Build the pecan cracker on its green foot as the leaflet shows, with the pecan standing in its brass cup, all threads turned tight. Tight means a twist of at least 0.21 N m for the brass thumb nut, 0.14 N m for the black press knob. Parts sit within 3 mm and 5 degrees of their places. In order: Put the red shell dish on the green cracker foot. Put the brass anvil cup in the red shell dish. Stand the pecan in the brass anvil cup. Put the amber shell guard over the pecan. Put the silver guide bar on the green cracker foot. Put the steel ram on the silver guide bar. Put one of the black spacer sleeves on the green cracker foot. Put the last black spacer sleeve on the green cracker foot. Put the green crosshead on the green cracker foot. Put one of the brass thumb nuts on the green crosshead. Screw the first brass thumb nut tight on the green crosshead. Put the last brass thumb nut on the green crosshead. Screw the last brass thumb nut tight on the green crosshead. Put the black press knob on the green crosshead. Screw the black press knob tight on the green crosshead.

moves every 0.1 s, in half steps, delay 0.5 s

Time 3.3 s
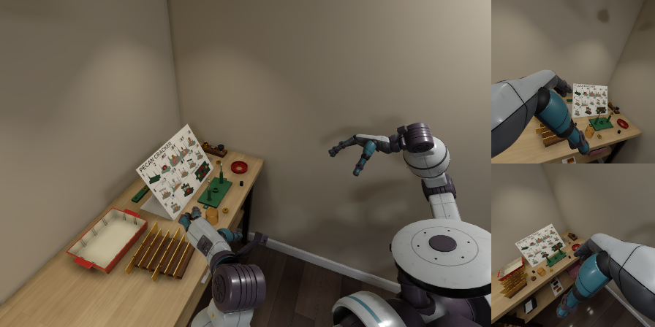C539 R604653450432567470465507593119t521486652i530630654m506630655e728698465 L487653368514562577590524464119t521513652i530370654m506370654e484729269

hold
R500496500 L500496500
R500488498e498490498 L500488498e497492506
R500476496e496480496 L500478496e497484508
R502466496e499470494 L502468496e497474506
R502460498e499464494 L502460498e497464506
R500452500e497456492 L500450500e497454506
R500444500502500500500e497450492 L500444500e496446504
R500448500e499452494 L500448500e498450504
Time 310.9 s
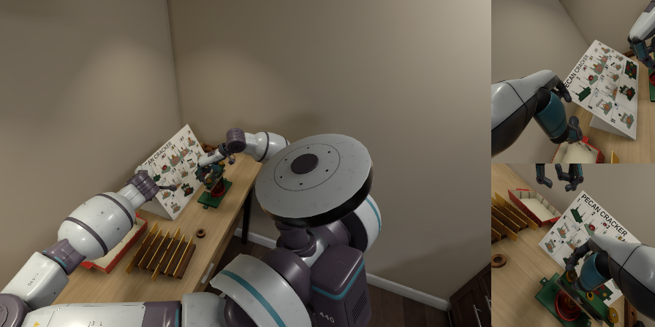C539 R468714483498600501401498511002t508542653i537573654m509556587e602695496 L410695445481594527532533411023t524472633i525411636m509446593e390651297

Rt503498500i497503500
Rt501496499i499505499
Rt499496500i501505500
Rt493499500i507502500
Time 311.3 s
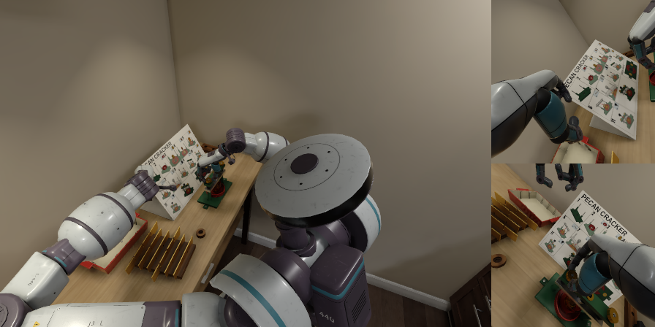C539 R468714483498600501401498511009t516537653i529578654m509556587e602695496 L410696445481594527532532411023t524472633i525411636m509446593e390651297

Rt486504500i513497500
Rt483509500i516492500
Rt487510500i511491500
Rt497510499i503490499
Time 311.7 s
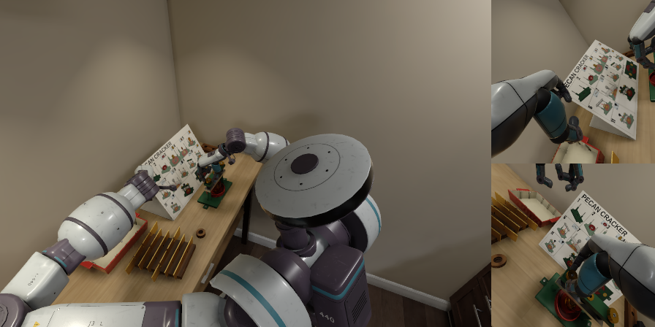C539 R468714483498600501401498511014t521534653i524581654m509556587e602695496 L410695445481594527532533411023t524472633i525411636m509446593e390651297

Rt507513499i495487497
Rt512514498i492486496
Rt513509499i494491497
Rt514508499
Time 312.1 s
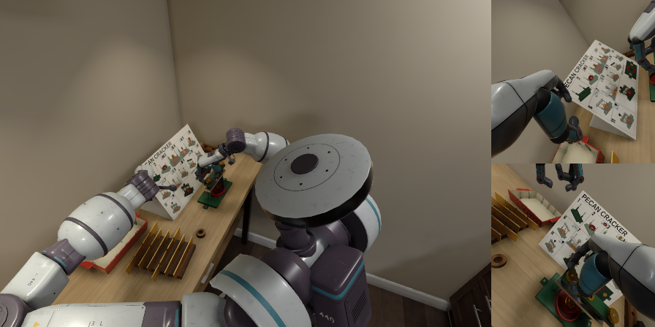C539 R468714483498600501401498511011t508536653i537581654m509556587e602695496 L410695445481594527532533411023t524472633i525411636m509446593e390651297

Ri494491496
Rt514510498
Rt515511497i493491496
Rt516512496i493490495
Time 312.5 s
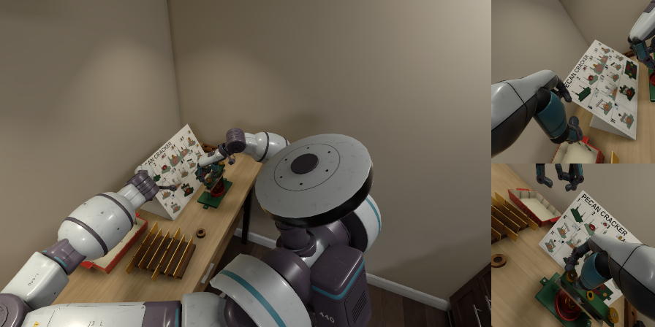C539 R468714483498600501401498511000t504544653i539571654m509556587e602695496 L410695445481594527532533411023t524472633i525411636m509446593e390651297

Ri493489495
Rt515514495i494488495
Ri496487496
Rt507499500i496502500
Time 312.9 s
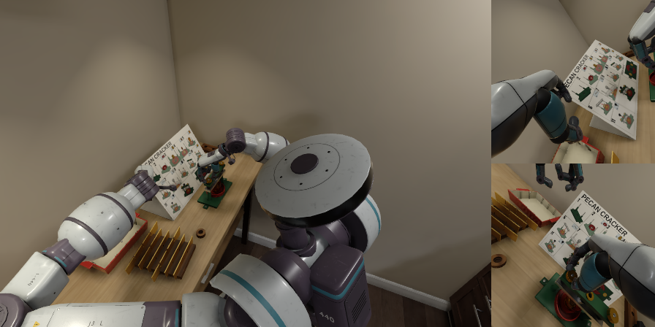C539 R468714483498600501401498511003t508541653i536574654m509556587e602695496 L410696445481594527532533411023t524472633i525411636m509446593e390651297

Rt504496500i498505500
Rt503496500i500506500
Rt497498500i505503500
Rt489502500i511499500
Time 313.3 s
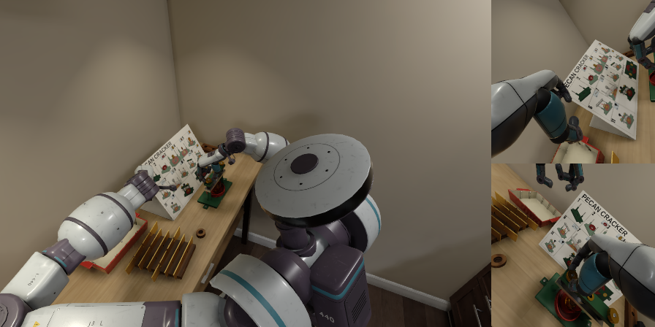C539 R468714483498600501401498510009t515537653i527578654m509556587e602695496 L410696445481594527532533411023t524472633i525411636m509446593e390651297

Rt483507500i515493500
Rt484510500i514491500
Rt493510499i507491499
Rt504512499i498489498
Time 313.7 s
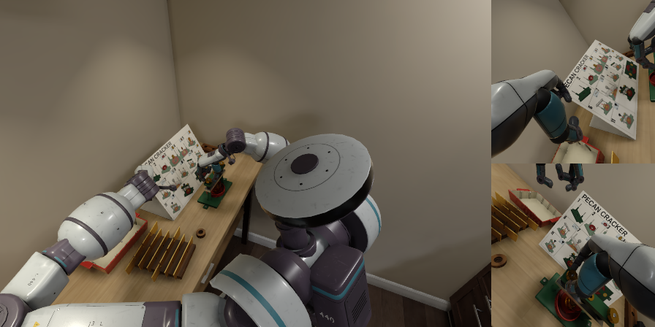C539 R468714483498600501401498510016t521533653i524583654m509556587e602695496 L410695445481594527532533411023t524472633i525411636m509446593e390651297

Rt512514498i493486496
Rt514509500i493489497
hold
Rt513508499i495491497
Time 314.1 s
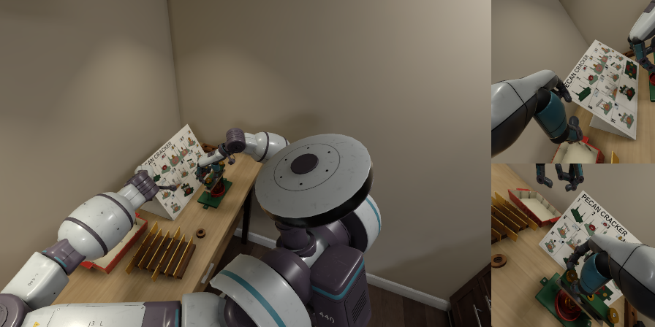C539 R468714483498600501401498511009t505538653i540578654m509556587e602695496 L410696445481594527532533411023t524472633i525411636m509446593e390651297

Rt513509498i494491496
Rt514509498i494491496
Rt515510498i494491496
Rt515511497i494491496
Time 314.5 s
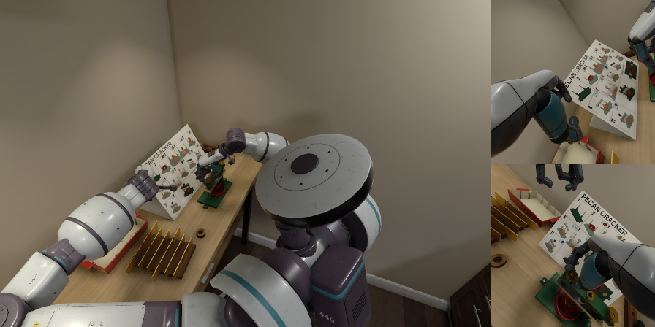C539 R468714483498600501401498511000t506544653i539572654m509556587e602695496 L410695445481594527532533411023t524472633i525411636m509446593e390651297

Rt516511497i494490496
hold
Rt511514496
Rt508509498i498493497
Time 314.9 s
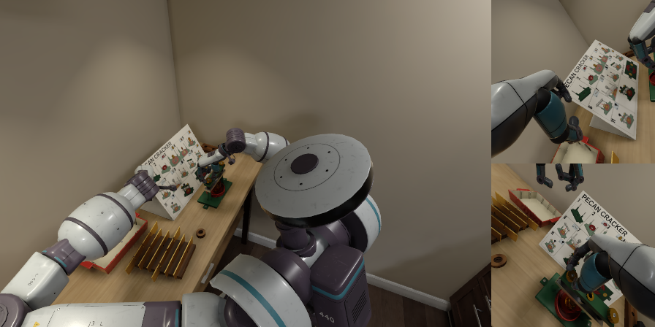C539 R468714483498600501401498510003t507541653i535574654m509556587e602695496 L410696445481594527532533411023t524472633i525411636m509446593e390651297

Rt505500500i499502499
Rt504495500i500507500
Rt505495500i500506500
R500500500500502500500t505496500i498504500
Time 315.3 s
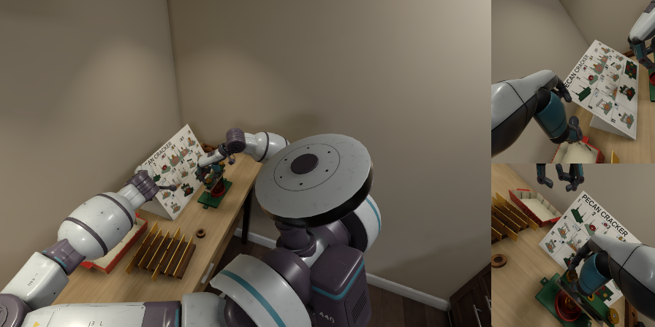C539 R468714483498600501401498510007t511538653i530577654m509556587e602695496 L410696445481594527532533411023t524472633i525411636m509446593e390651297

Rt505498500i495502500
Rt506499500i495501500
Rt499500500i501500500
Rt501499501i499500501m500499504
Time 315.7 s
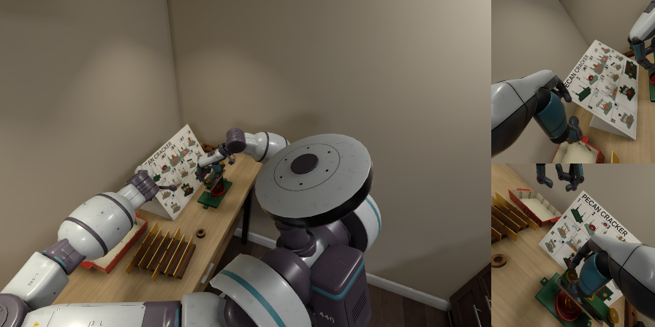C539 R468714483498600501401498510013t514535653i530582654m509556587e602695496 L410695445481594527532533411023t524472633i525411636m509446593e390651297

Rt501499501i497500501m500499506
Ri496503500
R500500500500498498500t502504500i498499500
R500500500498498496500t501507500i500495500
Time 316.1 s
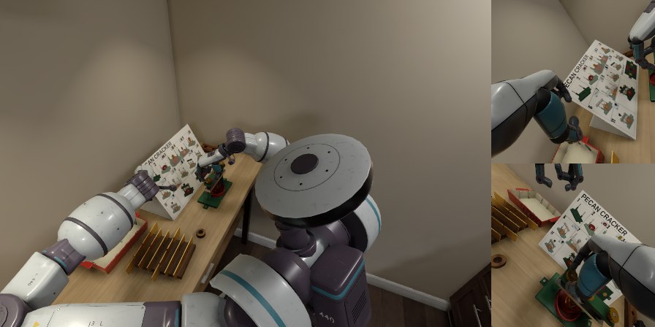C539 R468714483498600501401498511017t520532652i525585654m509556587e602695496 L410696445481594527532533411023t524472633i525411636m509446593e390651297

Rt500505500i500491500
Rt500501500i501492500
R500500500498500500500t501508498i501494498m500500499
Rt502518494i503485494m500499496
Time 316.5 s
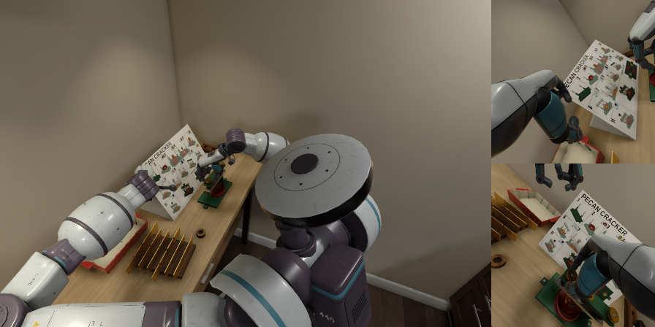C539 R468714483499600501401498511018t521531653i523586655m509555593e602695496 L410695445481594527532533411023t524472633i525411636m509446593e390651297

Rt503528490i504476490
Rm500500496
R498498498500510500500i504475491m500500496
R498498498500524500500i504476492m500500496
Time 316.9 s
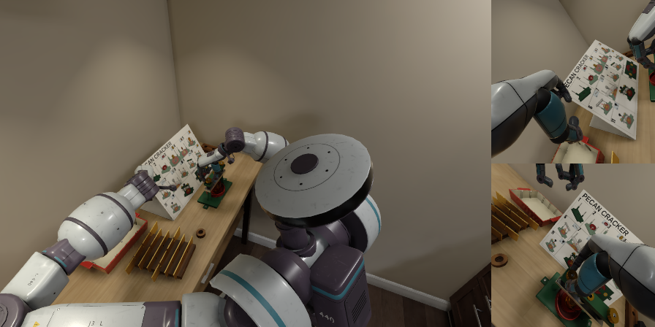C539 R468714483500600500401500510012t521535654i523580655m509555593e601695496 L410696445481594527532533411023t524472633i525411636m509446593e390651297

R500498500500530500500m500500496
R500498500502534500500
R500498500502534500500t507526492m500500496
R500498502500534500500
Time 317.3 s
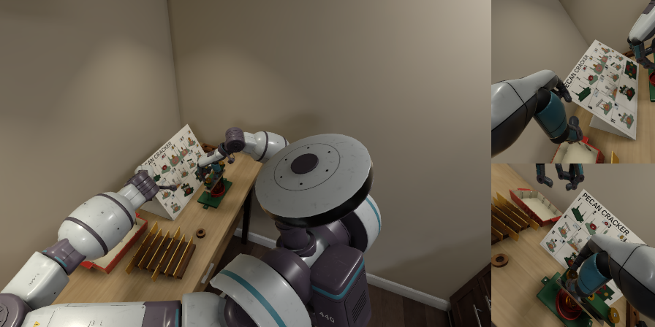C539 R468714483500600500401500511009t521538653i523580654m509554588e601695496 L410695445481594527532533411023t524472633i525411636m509446593e390651297

R500498502500526500500m500500496
Rt510527491m500501497
hold
hold
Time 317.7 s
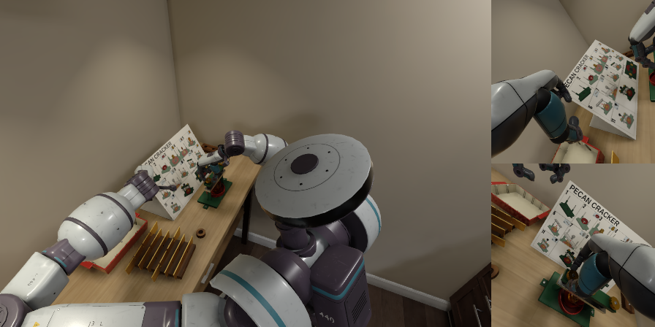C539 R468714483500600500406500533009t517538652i524579654m509554584e600696496 L410695445481594527532533411023t524472633i525411636m509446593e390651297

R500498502502510500500
R500498502500518500500t512527491m500501500
R502498502500522498500
R502500502500522498500
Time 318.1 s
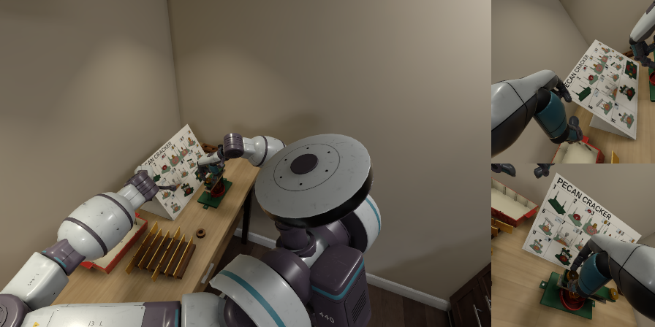C539 R468714483500600499411500546009t516537652i524579654m509555579e598698496 L410695445481594527532533411023t524472633i525411636m509446593e390651297

R500500502502514500500
hold
R504498504
hold
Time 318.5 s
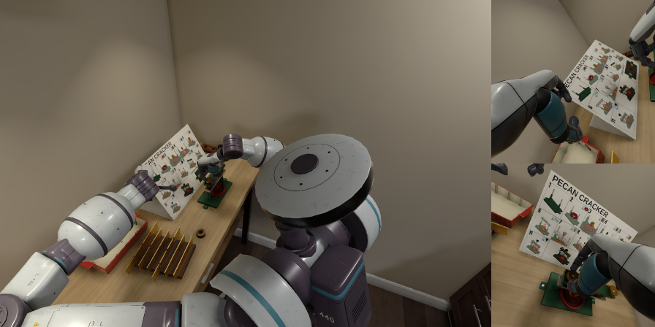C539 R468714483500600499415500553010t517537653i524579654m509556579e596698496 L410695445481594527532533411023t524472633i525411636m509446593e390651297

R500500502500500500500
hold
R502500502
hold
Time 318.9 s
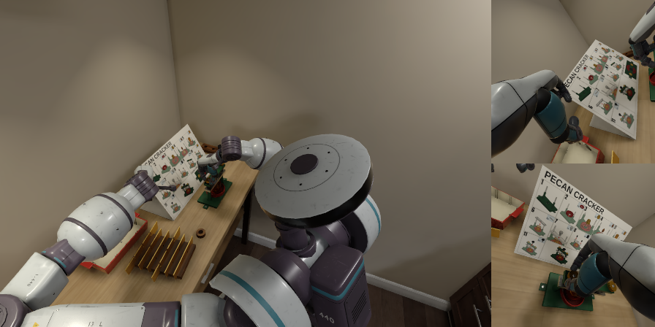C539 R467714483500600500420500559009t524538653i524578654m509556579e594699496 L410695445481594527532533411023t524472633i525411636m509446593e390651297

R500500500500500500500
hold
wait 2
Rt504525492i503479493
Rt502512497i501490497
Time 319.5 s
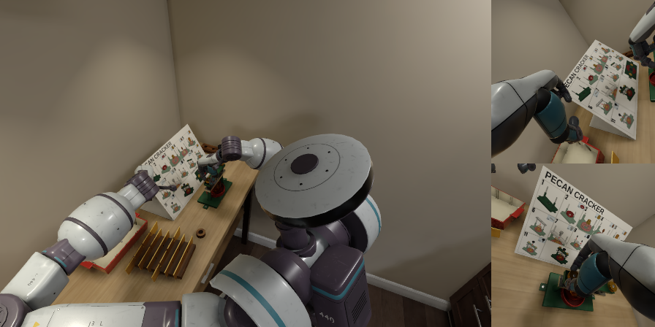C539 R467714482500600500419500559009t523538653i524578654m509556579e594699496 L410696445481594527532533411023t524472633i525411636m509446593e390651297

Rt501500500i500500501
Rt500499500i500501500
hold
Rt501500500i500500499
Rt501499500i500501500
Rt500495500i499505500m500500501
Rt499493500i498507500m500499506
Rm500498509
Rt499498500i499502500m500498509
Rm500500507
Rm500499504
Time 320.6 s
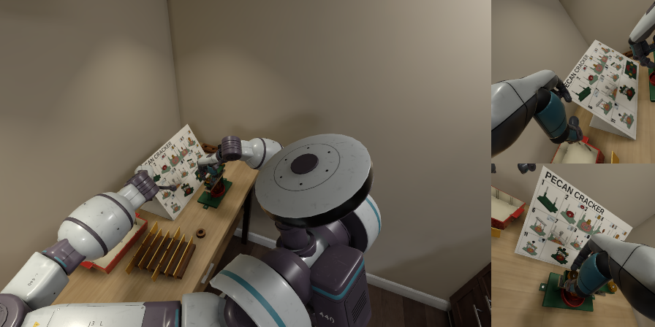C539 R467714482500600500419500559013t523535653i524581654m509556579e594699496 L410696445481594527532533411023t524472633i525411636m509446593e390651297

Rm500500503
hold
Rm500501502
R502500502500494500500
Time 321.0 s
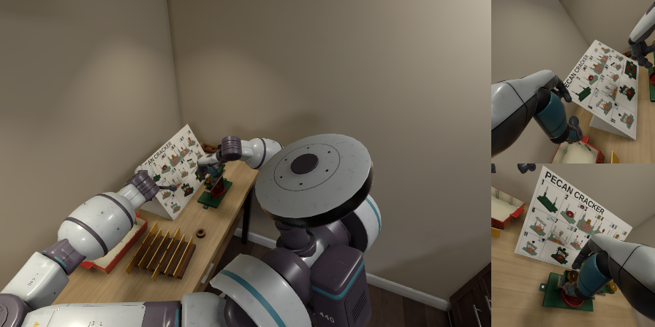C539 R467714482500600500419500559021t522529653i522588654m509554587e594699496 L410696445481594527532533411023t524472633i525411636m509446593e390651297

R502498504500486498500
R502498504500476498500
R502500502500470500500
R502500500500468502500
R500500500498468502500
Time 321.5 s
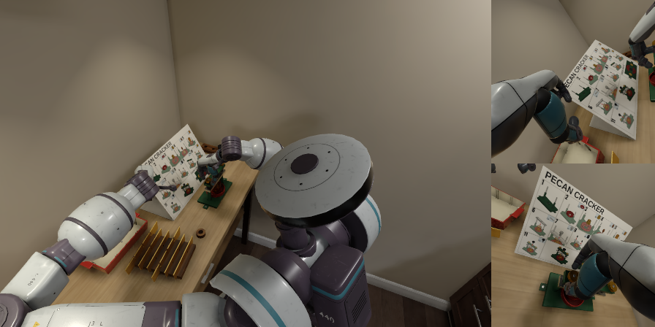C539 R467714482500600500419500559021t522529653i522587654m509554592e594699496 L410695445481594527532533411023t524472633i525411636m509446593e390651297

R500500500498468500500
R500500502500468500500
R500500502500472500500
R500500500498476500500
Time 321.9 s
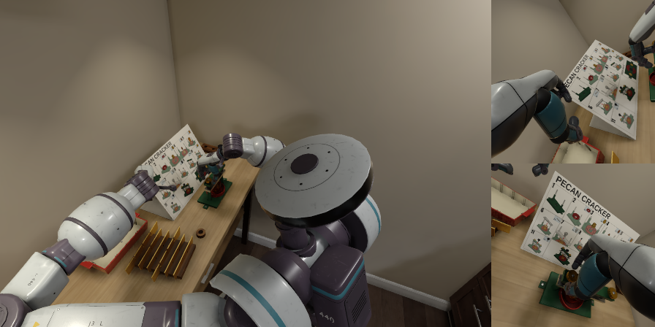C539 R468714483501600501411500545021t522529653i522587654m509554593e597698496 L410696445481594527532533411023t524472633i525411636m509446593e390651297

R500500500498484500500
hold
hold
Ri500501500
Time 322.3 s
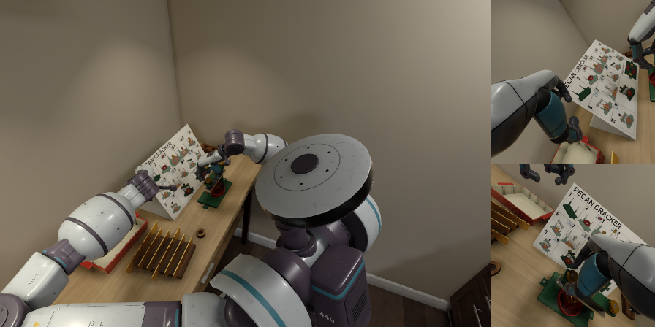C539 R468714483500600501402500522021t522529653i522587654m509554593e600697496 L410695445481594527532533411023t524472633i525411636m509446593e390651297

Rt499503500i500498500
R502500500500502502500t500507500i501494500
Rt500510500i501491500
Rt500510500i501490500
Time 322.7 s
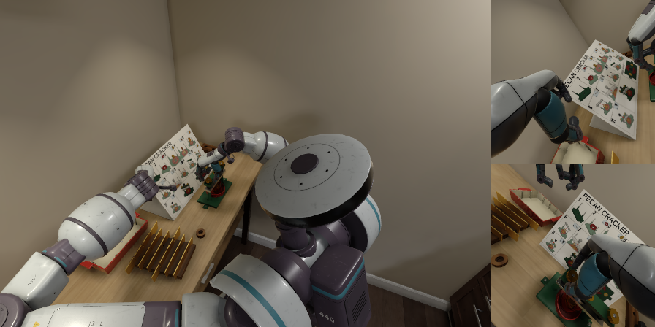C539 R468714483500600500400500510021t522529653i522587654m509554593e601696496 L410696445481594527532533411023t524472633i525411636m509446593e390651297

Rt500500499i500499500
Rt501510497i502490497m500500497
Rt502521493i503480493m500499496
R500500502500502500500t503527491i504475491
R500498500500514500500m500500496
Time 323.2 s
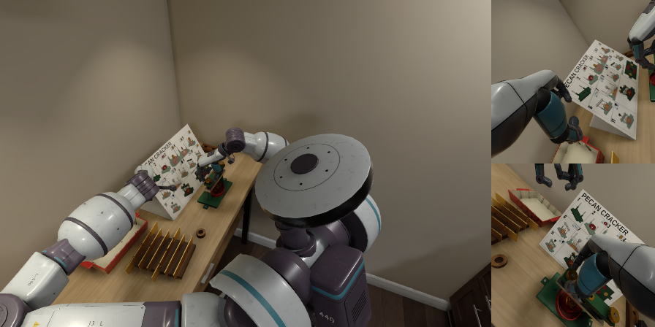C539 R468714483500600500401500511013t522535653i523582654m509554593e601696496 L410696445481594527532533411023t524472633i525411636m509446593e390651297

R500498500500526500500t502528491i504474491m500500496
R500498500500532500500t503527491m500500496
R500498502500534500500m500500496
R500498502500534500500t506527491m500500496e486500503
